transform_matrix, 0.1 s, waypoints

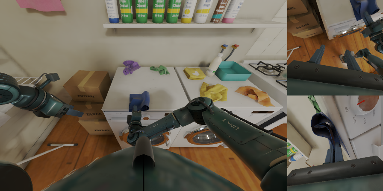R 481 53 875, 98 8 -18, -19 21 -96, 3. L 355 295 1022, 35 -22 -91, -51 -86 1, 60. Base. Head 0 45. Camera 111 0 1357, 71 0 -71, 0 -100 0
right matrix: 0.039 -0.193 0.981 0.481 -0.973 0.214 0.081 0.053 -0.226 -0.958 -0.179 0.875; gripper: 0.003
left matrix: 0.787 -0.505 0.355 0.355 -0.455 -0.863 -0.221 0.295 0.418 0.013 -0.908 1.022; gripper: 0.060
base: 0.000 0.000 0.000
head: 0.000 0.784

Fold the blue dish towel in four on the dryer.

right matrix: 0.043 -0.196 0.980 0.481 -0.974 0.208 0.084 0.054 -0.220 -0.958 -0.182 0.874; gripper: 0.000
left matrix: 0.792 -0.498 0.353 0.355 -0.446 -0.867 -0.223 0.294 0.417 0.020 -0.909 1.021
head: 0.009 0.783
